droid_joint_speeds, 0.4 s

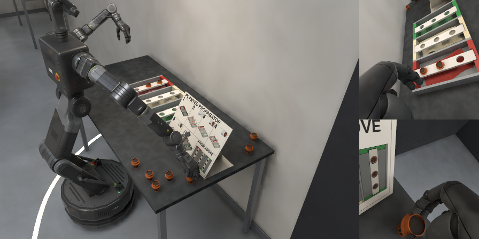R joints 54 91 -112 62 65 -21 87, 186 -816 47, -1 0 -100, 21 -98 0, 28, tips 15 24 125, 24 66 126, 6 67 125, -10 40 60, -21 40 54. L joints 67 41 -31 70 89 -103 -55, 522 295 333, -1 0 -100, -20 98 0, 72, tips 15 -3 124, 24 -90 126, 6 -90 125, -10 -40 66, -21 -39 60. Torso joints 391. Base. Camera -545 -1579 1157, 53 61 -59, 76 -65 1

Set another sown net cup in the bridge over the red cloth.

[0.07, 0.13, 0.11, 0.13, -0.01, -0.13, -0.13, 0.86, 0.000, 0.000, 0.000, 0.001, -0.003, 0.000, 0.000, 0.000, 0.000, -0.002, 0.002, -0.003, 0.000, 0.003, -0.004, 0.00, 0.00, 0.00, 0.00, 0.00, 0.00, 0.00, 0.25, 0.000, 0.000, 0.000, 0.000, 0.000, 0.000, 0.000, 0.000, 0.000, 0.000, 0.000, 0.000, 0.000, 0.000, 0.000, 0.000, 0.000, 0.000, 0.000]
